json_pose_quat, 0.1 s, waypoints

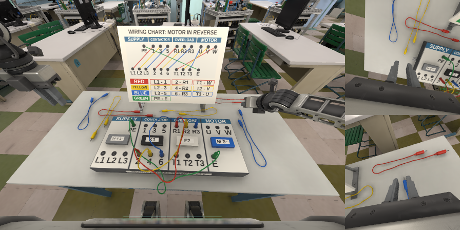R 539 -381 75, 67 -6 -74, -9 -100 -1, 21. L 411 401 217, -1 0 -100, 0 -100 0, 21. Base. Head 0 50. Camera 117 0 494, 64 0 -77, 0 -100 0
{"right": {"position": [0.539, -0.381, 0.075], "rotation": [0.014, 0.933, -0.044, 0.358], "gripper": 0.021}, "left": {"position": [0.411, 0.401, 0.217], "rotation": [0.002, 1.000, -0.002, -0.003], "gripper": 0.021}, "base": [0.000, 0.000, 0.000], "head": [0.000, 0.873]}

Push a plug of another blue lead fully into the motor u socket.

{"right": {"position": [0.539, -0.381, 0.045], "rotation": [0.014, 0.934, -0.043, 0.354]}, "left": {"position": [0.410, 0.401, 0.217], "rotation": [0.006, 1.000, 0.003, -0.003]}, "base": [0.001, 0.000, 0.000], "head": [-0.003, 0.872]}
